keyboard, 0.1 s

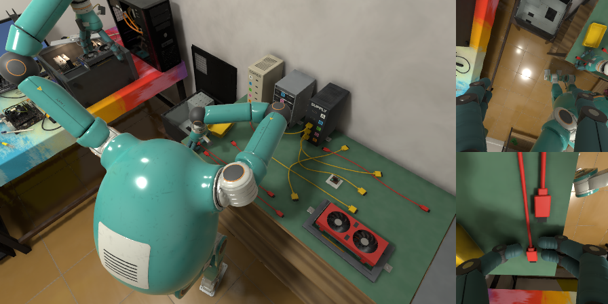R -170 922 766, -12 97 19, -70 6 -71, 23, tips 0 -22 130, 12 16 127, -12 20 130. L -474 502 866, 0 100 0, 91 0 -41, 126, tips 0 75 145, 12 -74 147, -12 -74 147. Base. Camera 1722, -3 79 62, 100 4 0

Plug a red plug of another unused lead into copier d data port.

R> z9 index 0 1 0
